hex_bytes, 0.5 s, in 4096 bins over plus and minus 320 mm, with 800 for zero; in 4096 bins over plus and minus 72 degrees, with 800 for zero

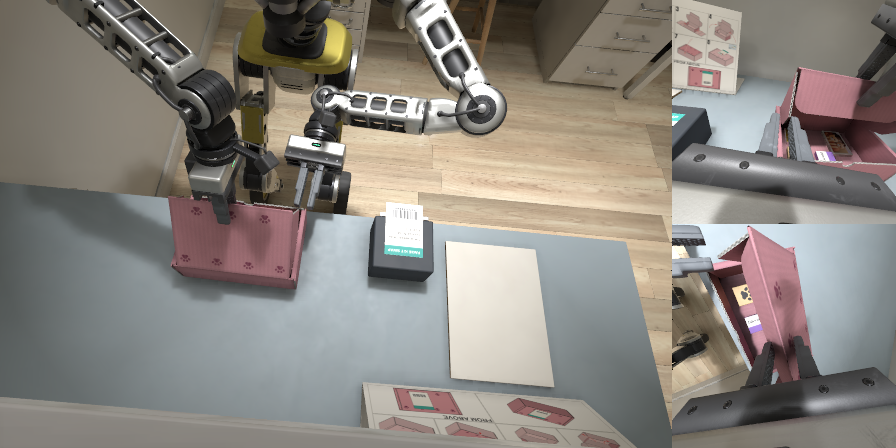R -156 595 279, -3 95 -31, -12 -31 -94, 28. L -25 638 319, -20 16 -97, -98 4 21, 14. Base. Camera 1586, 5 92 39, 100 -5 0

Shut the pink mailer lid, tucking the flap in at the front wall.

7FB73B8796DD7F67FDB488886387AD57A76BA51C38800800800
